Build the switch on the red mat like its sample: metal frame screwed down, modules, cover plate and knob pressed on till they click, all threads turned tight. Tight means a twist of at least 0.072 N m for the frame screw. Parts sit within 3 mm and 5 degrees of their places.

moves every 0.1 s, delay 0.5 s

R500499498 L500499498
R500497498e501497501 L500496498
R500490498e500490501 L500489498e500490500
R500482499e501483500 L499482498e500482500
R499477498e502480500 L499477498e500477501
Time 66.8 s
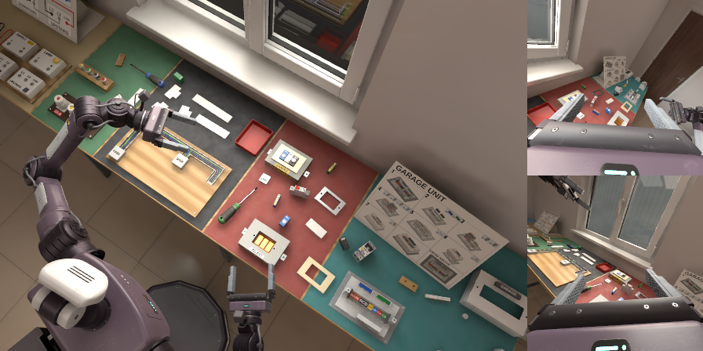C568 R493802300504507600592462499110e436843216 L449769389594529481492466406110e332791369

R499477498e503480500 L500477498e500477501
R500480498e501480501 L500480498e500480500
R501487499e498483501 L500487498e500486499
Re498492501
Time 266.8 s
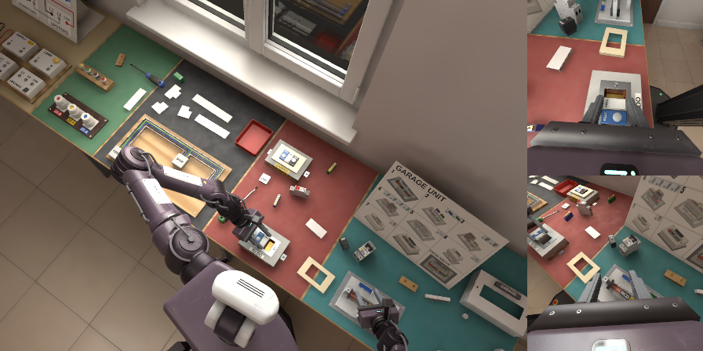C568 R583838285492571570599500512050e582760166 L504863332556573461443500418057e408761361

L502474499500499500500
L508469498500496500507
L525473498500490499500
L542480497500485499513
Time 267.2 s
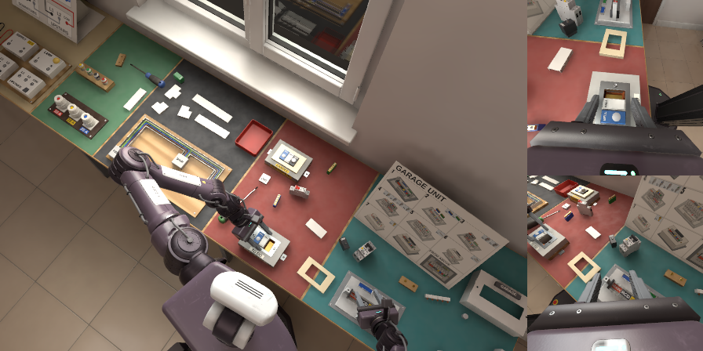C568 R583838284492571570599500512050e582761166 L503863332556573461443499418057e408761361

L551487497500482499500
L553491498500480499517
L552496497500479498500
L552498497500479498500e554518522
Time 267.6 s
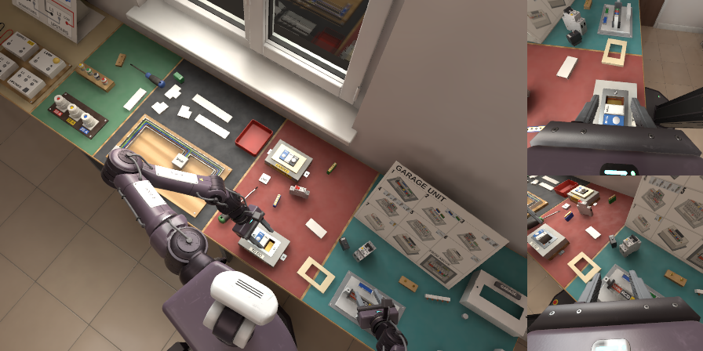C568 R583838284492571570599500512050e582761166 L505852332557573462446499416057e403758357

L551502497500480499500
L550506498501480499500
L548509497501480498500
L547510497500481498500
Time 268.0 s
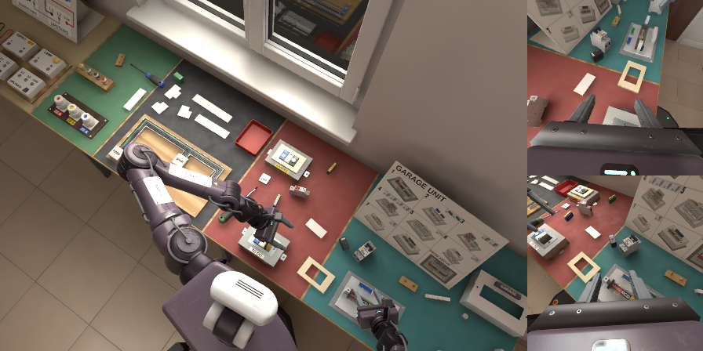C568 R583838285492571570599500512050e582761166 L529846331567572481473500404074e420765367

L540510497500484499500
L531508498500487499500
L520505499500491499500
L510503500500495500500
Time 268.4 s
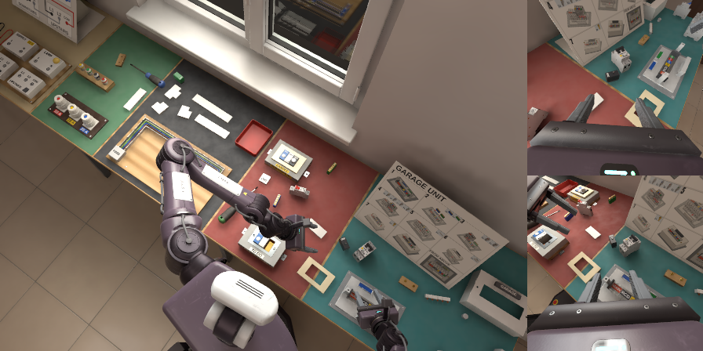C568 R583838284492571570599500512050e582761166 L552848330571570503504500400074e447775373

L505501501500497500500
L502501500
hold
L500500500
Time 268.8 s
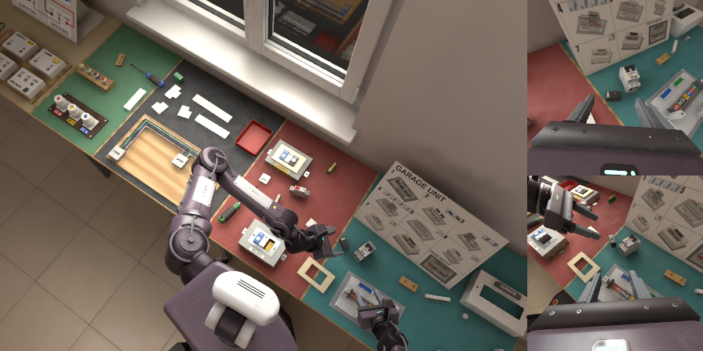C568 R584838284492571570599500512050e582760166 L569851329570569519527500404074e464783369

hold
hold
hold
hold
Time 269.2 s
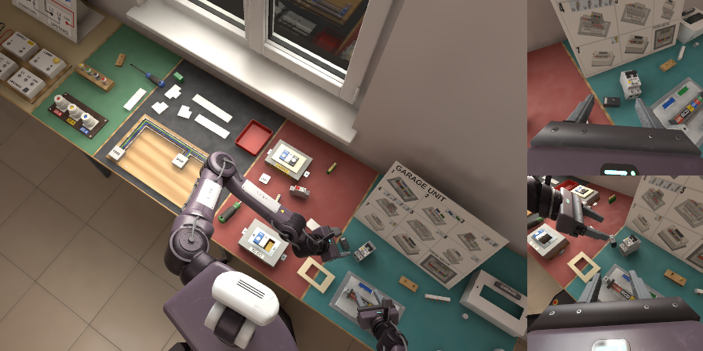C568 R583838284492571570599500512050e582760166 L572852329569569522530500405074e466785368

hold
L498500501
hold
L498499501
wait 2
L501505502500499500500
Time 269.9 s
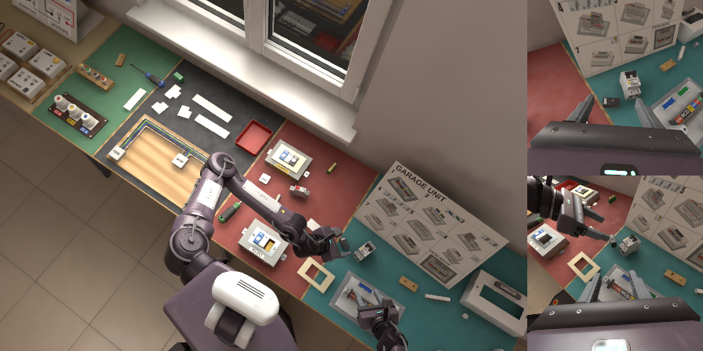C568 R583838284492571570599500512050e582760166 L572852329569569522530500405074e467785368

L505511504501498500492
L509517505501497500500
L511521507500497499490
L508522506500498499500
L504521504500498500500
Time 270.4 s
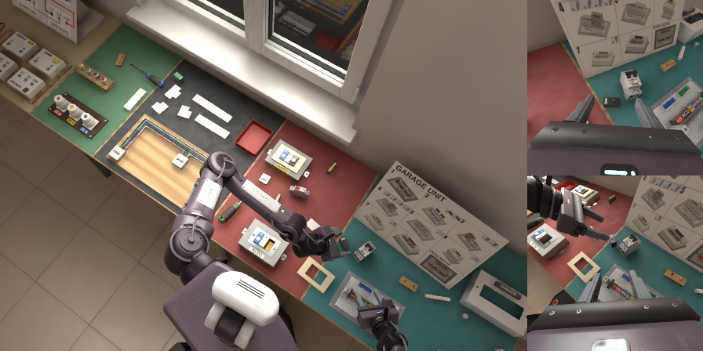C568 R583838284492571570599500512050e582760166 L572852329569569522530500405074e466784368

L501517501
L499512500
hold
L499501500
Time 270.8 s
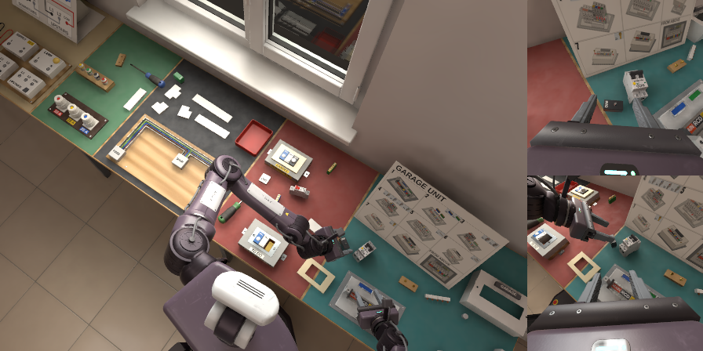C568 R584838284492571570599500512050e582760166 L577861332568569525534500406064e472788365

hold
L499499500500500500460
L498499500500500500460
L498499500500500500460
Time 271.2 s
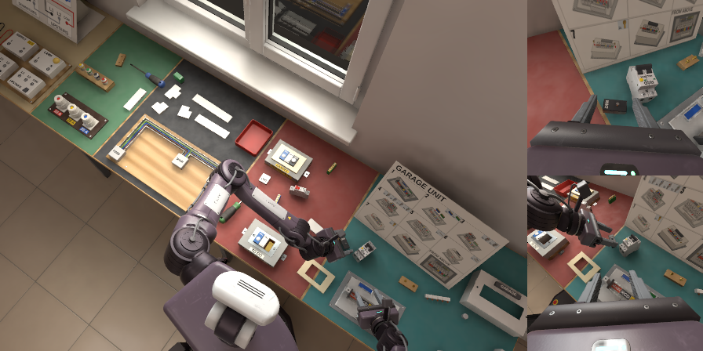C568 R583838284492571570599500512050e582760166 L578868332567569526536500407064e473789364

hold
L499499500500500500460
L499499500500500499490
L499499500500500499490
L499499500500500500490
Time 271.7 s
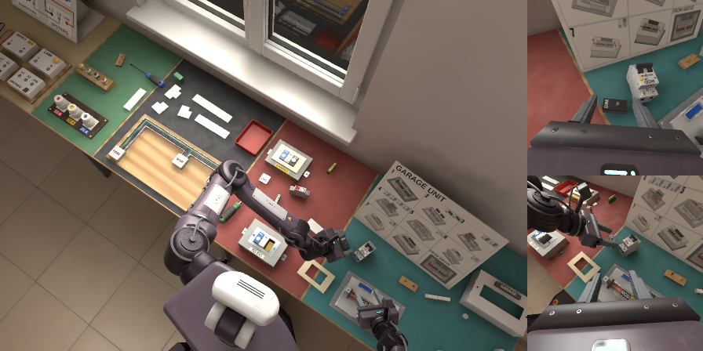C568 R583838284492571570599500512050e582760166 L578868332567569526536500407060e474790364

hold
hold
hold
hold
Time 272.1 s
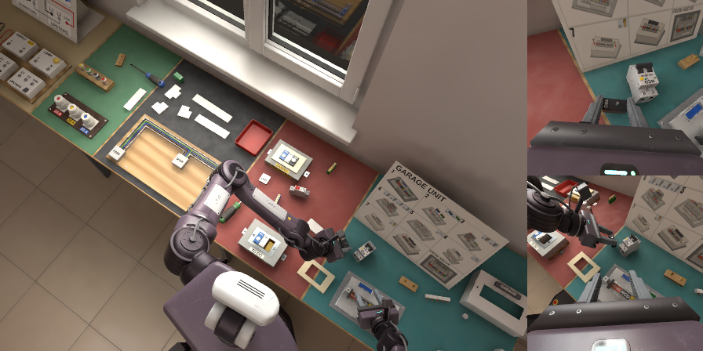C568 R583838284492571570599500512050e582760166 L578868332568569526536500407042e474789364

hold
L498491500
L498481501
L499470501
L498461500
L493454500500502500500e489488509
L486453499500506500500
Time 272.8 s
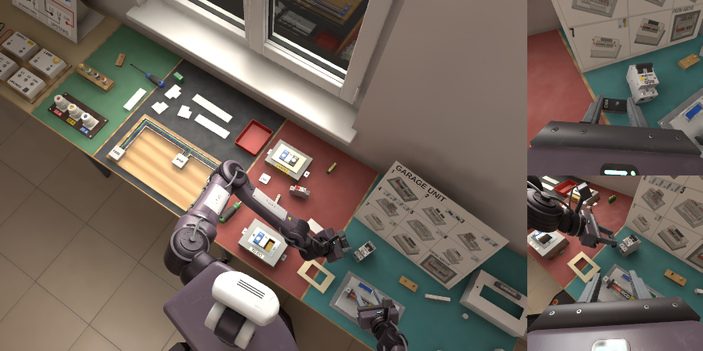C568 R583838284492571570599500512050e582760166 L578868332567569526536500407042e474790364

L470466499500512500500
L453483498500518500500
L445494498500522500500
L443498497500523500500
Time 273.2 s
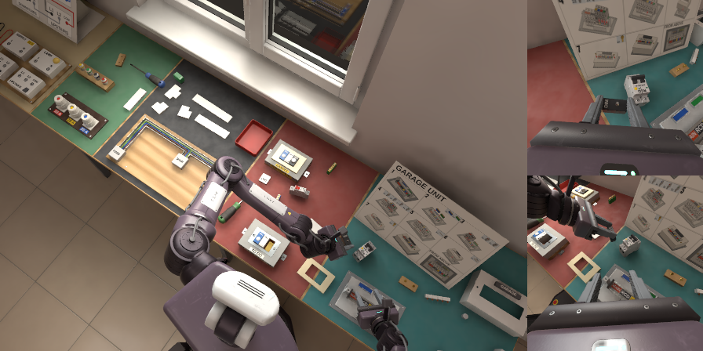C568 R583838284491571570599500512050e582760166 L577856332568569526536500407042e470787366

L443500496499523500500
L444502495499523500500
L444504496500523500500
L444506496500522500500
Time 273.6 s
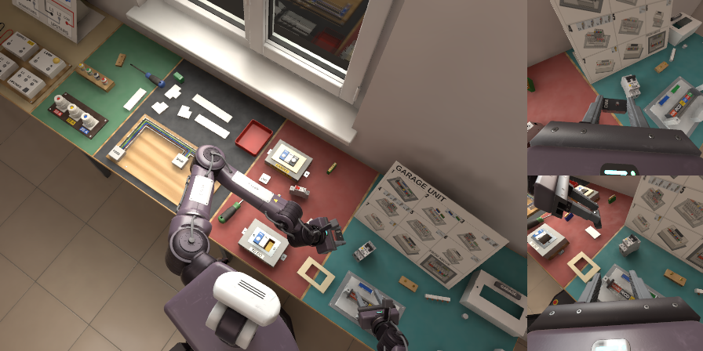C568 R584838284491571570599501512050e582760166 L562841332571569511515501401042e447775372

L444507497499522500500
L445509497499521500500
L456517498500517500500
L471524498500512500500
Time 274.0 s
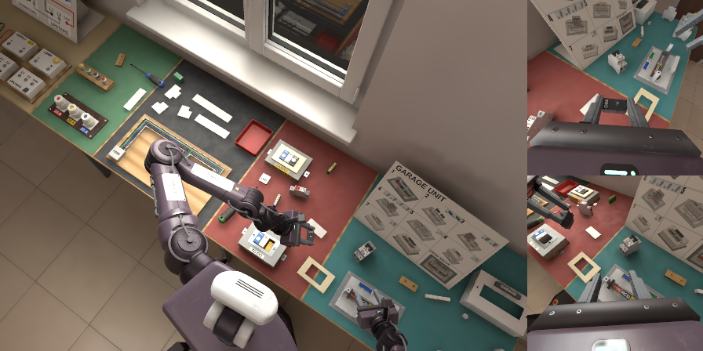C568 R583838284492571570599500512050e582761166 L540841331571569489484500401042e425768369

L485523499
L495517500
L499509500
L499502499
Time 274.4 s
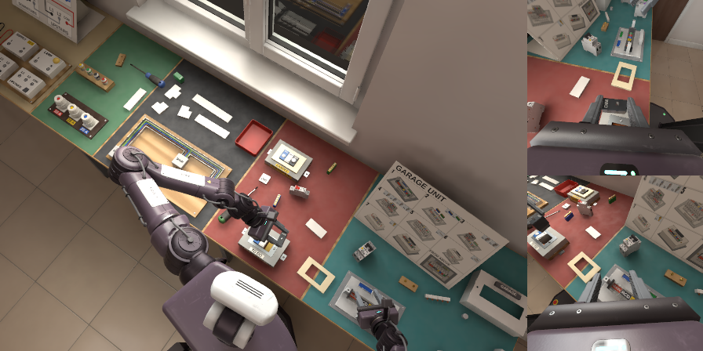C568 R583838284492571570599500512050e582761166 L514845329563569464450500413042e404758358

L499499499500501500500
hold
hold
hold
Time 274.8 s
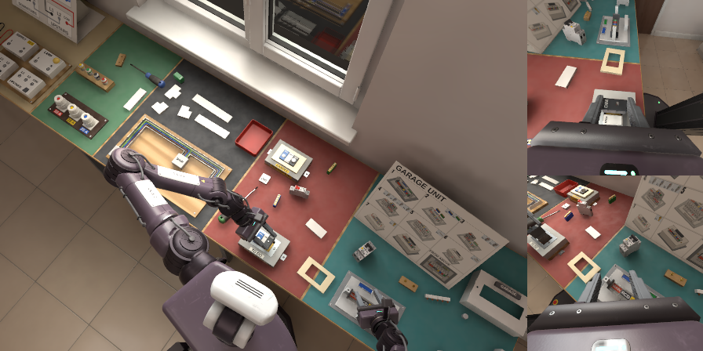C568 R583838285492571570599500512050e582761166 L508853329560569459444500417042e406760359

hold
hold
L500500498
hold
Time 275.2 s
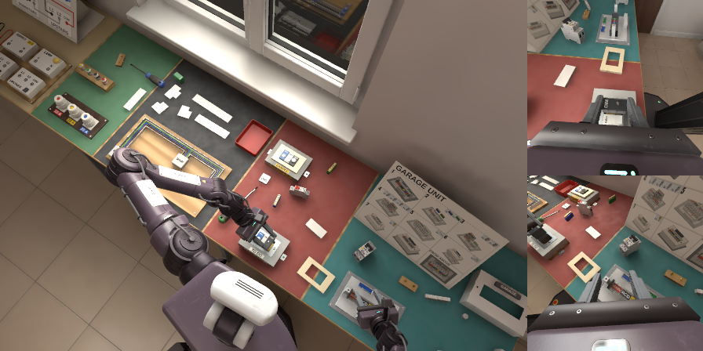C568 R583838284492571570599500512050e582761166 L508854329560569459443500418042e406760359

hold
hold
L499499500
hold
hold
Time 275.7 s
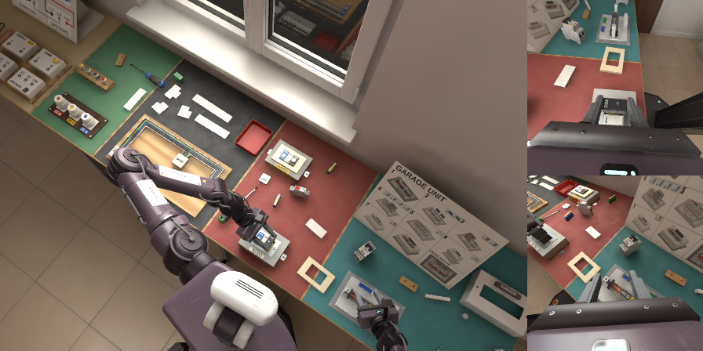C568 R583838284492571570599500512050e582761166 L508854329560569459443500418042e406760359

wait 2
L500500499
L500502498501499500500
L499504498
L499505498
L499505499
L500504500
L500504500
L499505499
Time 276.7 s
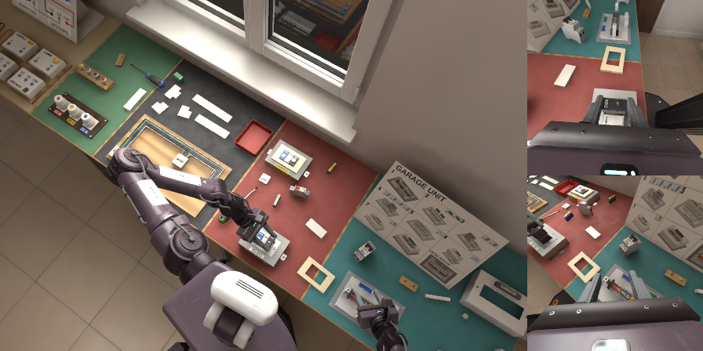C568 R583838284492571570599500512050e582761166 L509854329560569460444501417042e406760360

L499505499
L499504499
L499504500
L499505500
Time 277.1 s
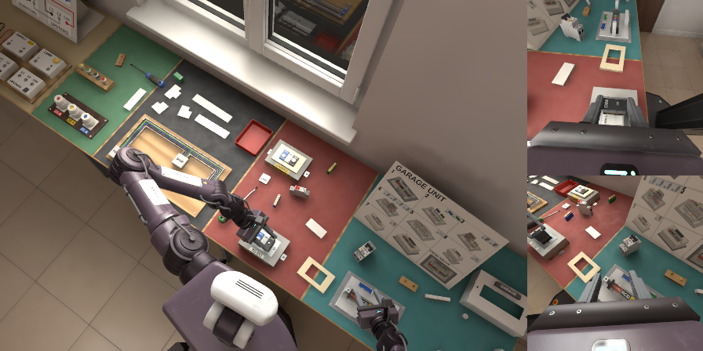C568 R583838284492571570599500512050e582761166 L509857329560569460444501417042e407761360

L499505499
L500504499
L500505499
L499505499
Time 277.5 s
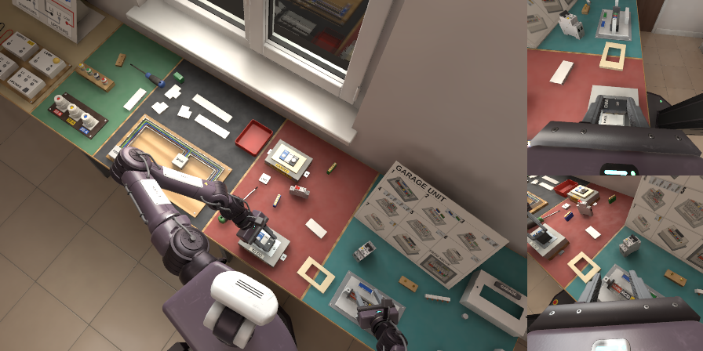C568 R583838284492571570599500512050e582761166 L509859328560569460444501417042e408762361

L499505500
L499504500
L499504499
L499505499
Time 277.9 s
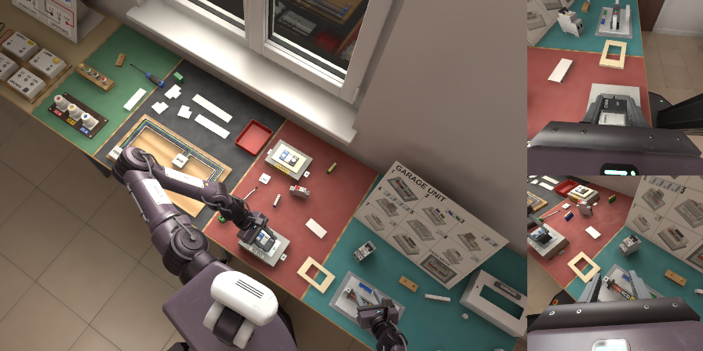C568 R583838284492571570599500512050e582761166 L509861329560569460444501417042e409763362

hold
L499499500
hold
L500500499
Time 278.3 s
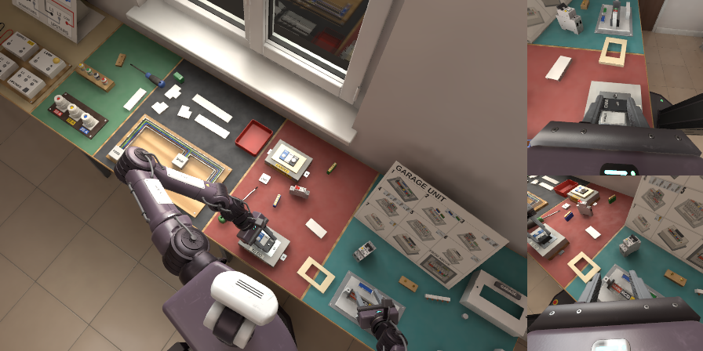C568 R583838284492571570599500512050e582761166 L509864329560569460444501417042e410764362

hold
hold
hold
L499501500
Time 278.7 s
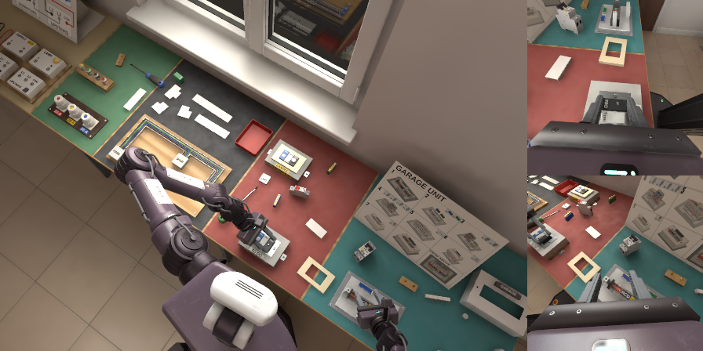C568 R583838284492571570599500512050e582761166 L508864329560569460444501417042e411765362

L499504500
L499507500
L499509499
L499512499
L499514500
L499515500
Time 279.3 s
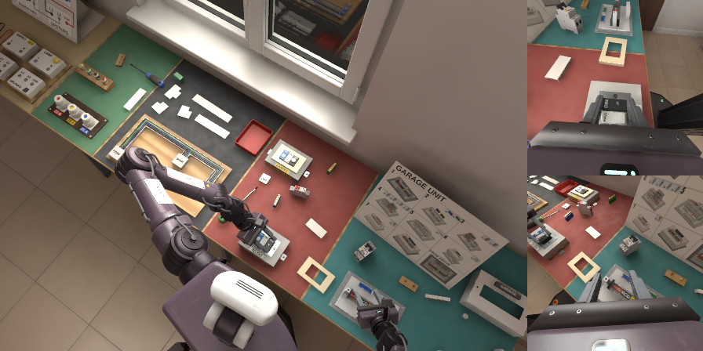C568 R583838284492571570599500512050e582761166 L509864329560569460444501417042e411765362

hold
hold
L499505499
L499497499501499503515
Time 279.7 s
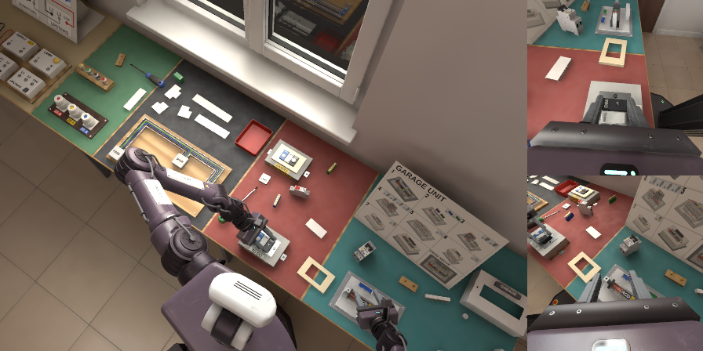C568 R583838284492571570599500512050e583761166 L508864329561568459444501417042e411765362

L499495499
L500495499501500501500
hold
L499498499
L499492500
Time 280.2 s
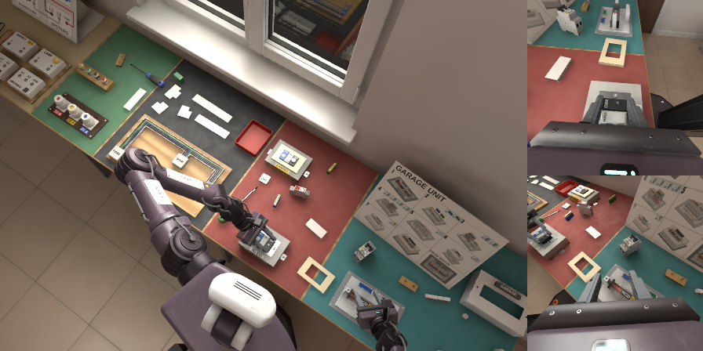C568 R583838284492571570599500512050e583761166 L508864329561568459444501417042e411765362

L500484500500500500503
L502476498
L506471495500500500523
L519476488500501501500
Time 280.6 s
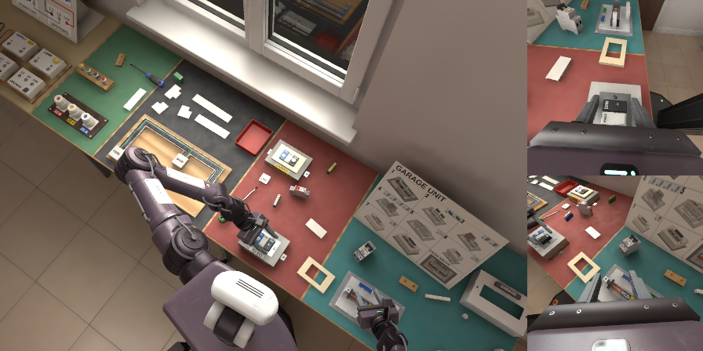C568 R583838284492571570599500512050e582761166 L509863328560569460444501417057e410764362

L533485480500502501525
L541494476501503501500
L542502475501503502506
L541508475501503502500e551524518
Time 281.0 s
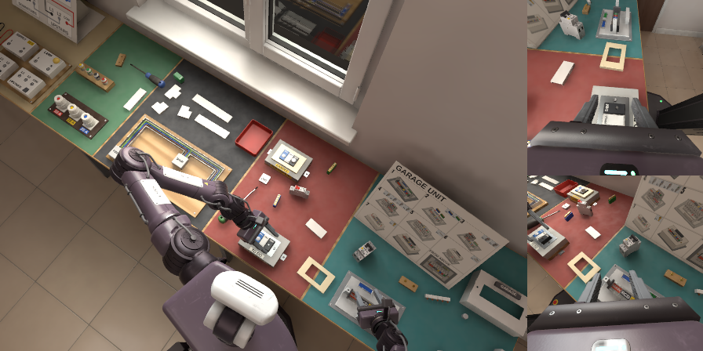C568 R583838284492571570599500512050e582761166 L509857328560569460444501417060e407762360

L538511477501502501500e552521513
L531511481501502501500
L524510484501502501500
L516507489
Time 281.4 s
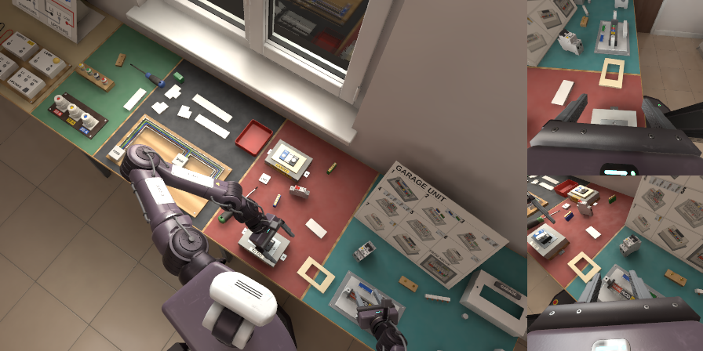C568 R583838284492571570599500512050e582761166 L522850321558571459442500419100e416766365

L509504494
L504501497
L501501499
L500500499
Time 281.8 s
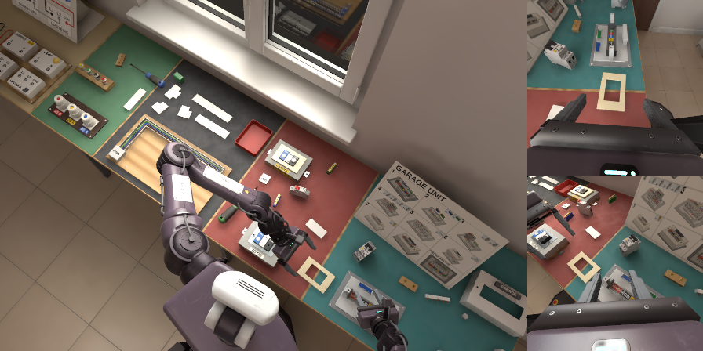C568 R583838284492571570599500512050e582761166 L539854311554573457439500421104e438776371

L500500499
hold
hold
hold
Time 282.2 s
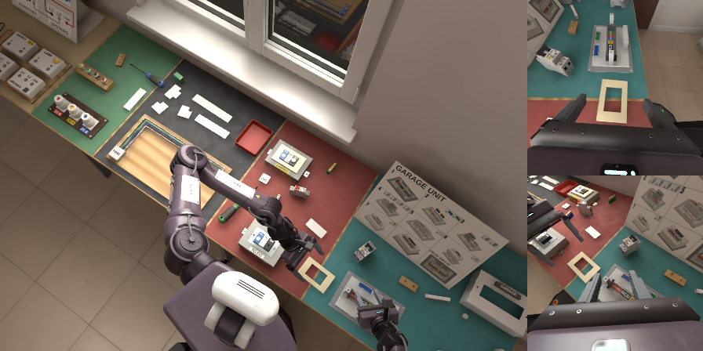C568 R583838284492571570599500512050e582761166 L544856308553573457438500422104e445779371

hold
hold
L498500500
hold
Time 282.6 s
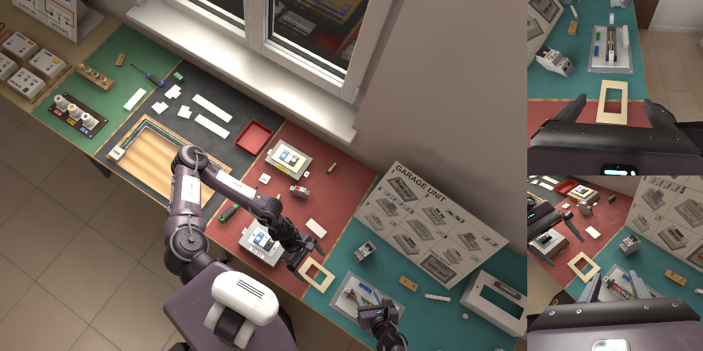C568 R583838284492571570599500512050e582761166 L545857307553573457438500422104e446779371

L498499500
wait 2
L502506497500501500497
L506513495500501500493
L510520493
L511525491501500500491
L509526492
